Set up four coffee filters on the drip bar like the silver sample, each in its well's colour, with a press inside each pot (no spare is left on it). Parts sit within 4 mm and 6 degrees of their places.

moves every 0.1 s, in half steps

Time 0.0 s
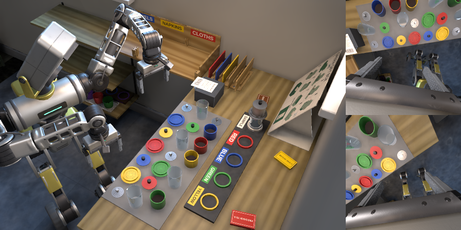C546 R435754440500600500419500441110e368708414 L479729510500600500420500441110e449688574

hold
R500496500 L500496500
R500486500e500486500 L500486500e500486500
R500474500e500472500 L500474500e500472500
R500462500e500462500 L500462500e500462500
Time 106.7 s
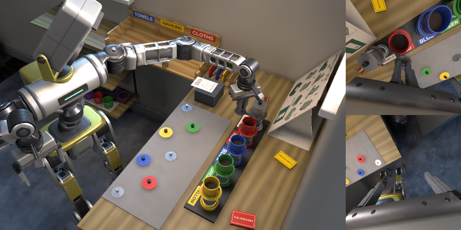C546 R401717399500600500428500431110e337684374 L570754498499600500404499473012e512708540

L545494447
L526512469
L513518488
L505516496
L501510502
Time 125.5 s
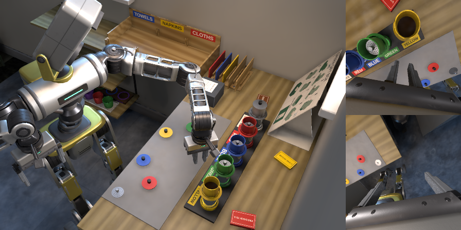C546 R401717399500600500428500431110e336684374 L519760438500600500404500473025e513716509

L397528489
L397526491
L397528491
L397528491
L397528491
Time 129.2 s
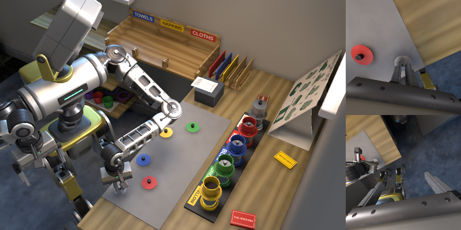C546 R400717399500600500428500431110e336684374 L447790429500600500404500473012e495737482

L586444487
L592450485
L595454484
L597456484499500498500e530460523
L598456486e527458519
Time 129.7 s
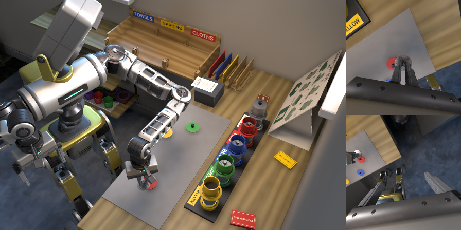C546 R401717399500600500428500431110e336684374 L472776425500600500404500473012e504727489

L598456486
L597456484
L597456484
L597458484
L597458484
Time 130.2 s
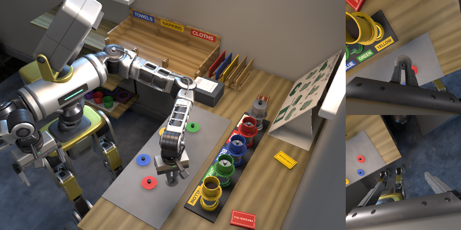C546 R401717399500600500428500431110e336684374 L499764421499600500404499473012e508718492

L600460485
L600462485
L597466484
L591474484
L569490488
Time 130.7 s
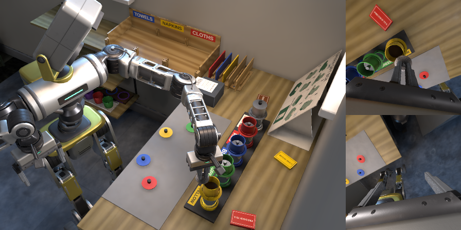C546 R401717399500600500428500431110e336684374 L525754417499600500404499473012e507709486

L544504493
L522512496
L505514496
L500510500
hold
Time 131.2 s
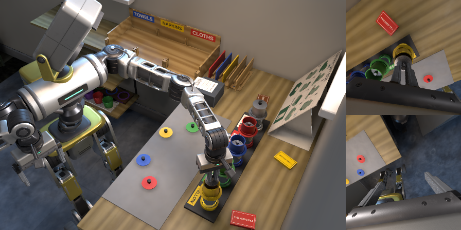C546 R401717399500600500428500431110e336684374 L531756416500600500404500473012e506709483

hold
hold
L499514498
L499526498
L500530500
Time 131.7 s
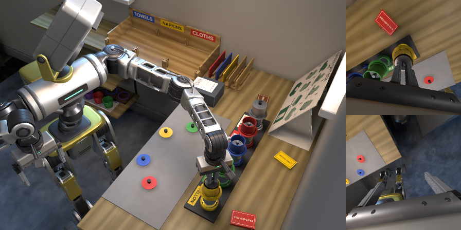C546 R401717399500600500428500431110e336684374 L531760416500600500404500473012e505710483

L500528500
L500530500
L500528500
L500524500e500504500
L500522500
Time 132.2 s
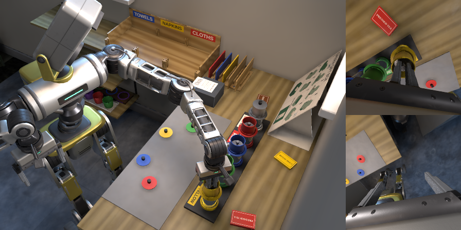C546 R401717399500600500428500431110e336684374 L531767416500600500404500473012e505713484

L500514500
L500508500500500500510
hold
hold
hold
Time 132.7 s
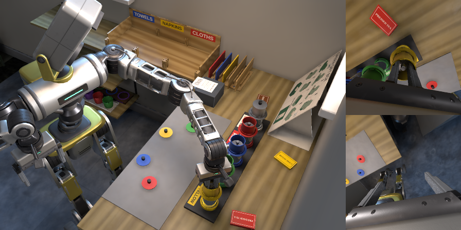C546 R401717399500600500428500431110e336684374 L531769416500600500404500473022e505714483

L500496500
L500476500
L500456500
L493446504
L479448508
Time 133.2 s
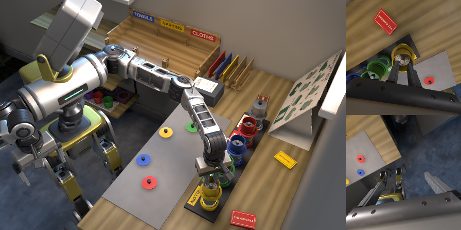C546 R401717399500600500428500431110e336684374 L530759417500600500404500473022e506711484

L457466517
L435488526501500502505
L420512534e519518549
L413528536500500500505
L408540535
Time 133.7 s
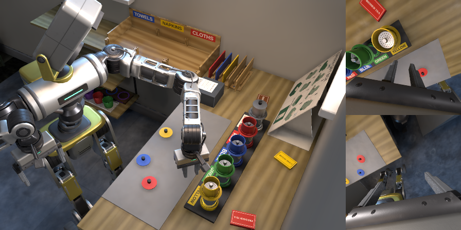C546 R401717399500600500428500431110e336684374 L511760424501600499404501473032e510714495

L410546535
L413548536
L413548536
L412550534
L416552533
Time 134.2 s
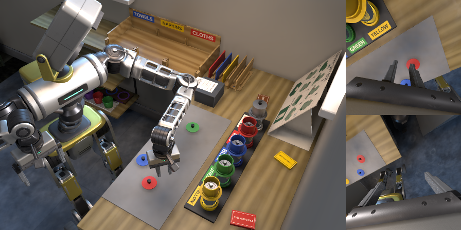C546 R401717399500600500428500431110e336684374 L486773434501600500404500473032e510723502

L420554532e491530505
L429556527e490528501
L451550519
L474540512
L489528505
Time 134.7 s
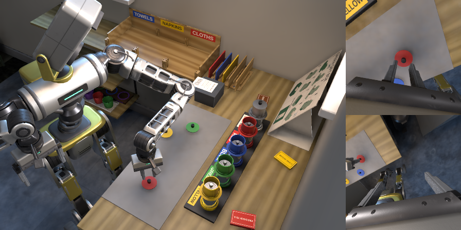C546 R401717399500600500428500431110e336684374 L473786439500600500404500473032e507731503

L496518501
hold
L502502499
hold
L500500500
L500502500
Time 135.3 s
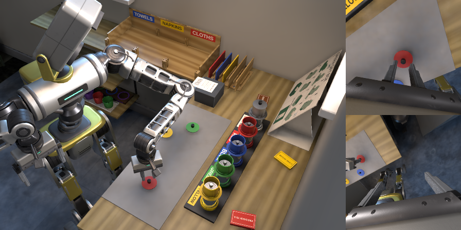C546 R401717399500600500428500431110e336684374 L473788439500600500404500473032e507732503

L500518500
L500532500
L500532500
L502526499500500500496
L500518500
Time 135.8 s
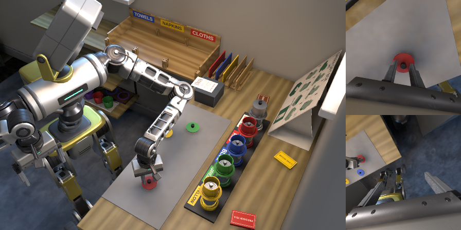C546 R401717399500600500428500431110e336684374 L473795439500600500404500473028e506735503

L500508500
L500502500
hold
L500500500500500500482
hold
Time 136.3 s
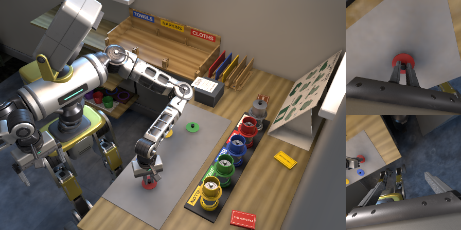C546 R401717399500600500428500431110e336684374 L473796439500600500404500473015e505735503

hold
hold
L502488501
L507468502
L524450510
L549438523
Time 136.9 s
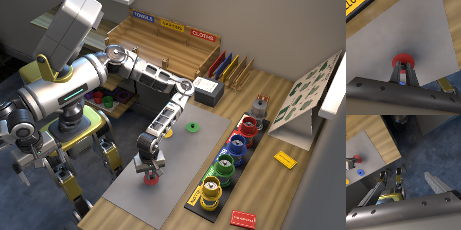C546 R400717399500600500428500431110e336684374 L476788441500600500404500473015e507732505

L570436533
L582444538
L587452541
L590456542
L592460544e509460560
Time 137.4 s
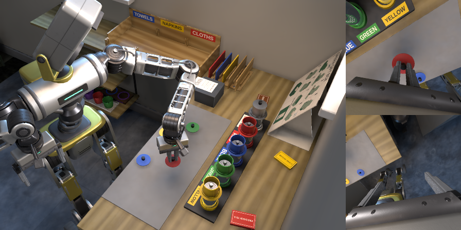C546 R401717399500600500428500431110e336684374 L499773452500600500404499473015e513722521

L594464543
L595468545
L593468546
L595468545
L594470543
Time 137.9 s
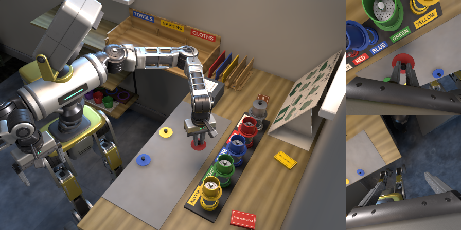C546 R400717399500600500428500431110e336684374 L525764465499600500404499473015e513714535

L594472543
L595472545
L597470544
L597472544
L595474545
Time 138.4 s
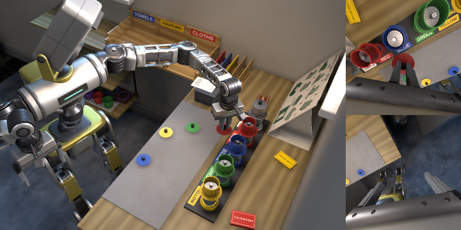C546 R401717399500600500428500431110e336684374 L551756477499600499404499473015e512710538

L595474545e507482481
L594478543e508482471
L595484541e510482455
L579496535
L554508526
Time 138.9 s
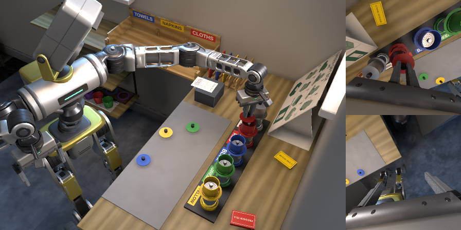C546 R401717399500600500428500431110e336684374 L574752489499600499404499473015e515706529

L529516512
L511518503
L502514499502500499500
hold
hold
hold
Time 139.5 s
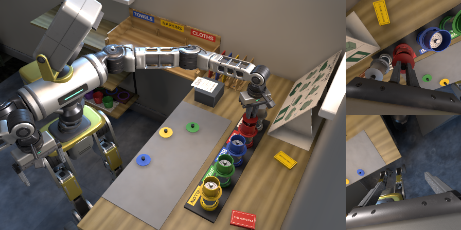C546 R401717399500600500428500431110e336684374 L577755490500600500404500473015e515707526

L501512498
L502522499
L500524500
L500520500
L500512500
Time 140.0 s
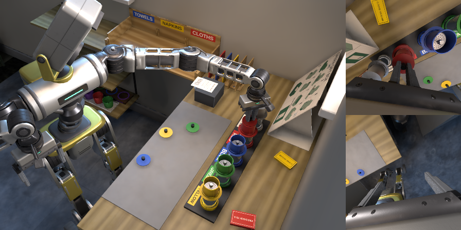C546 R401717399500600500428500431110e336684374 L577760490500600500404500473015e515709526

L499506498500500500514
hold
L500502500
hold
L500498500
L498480499
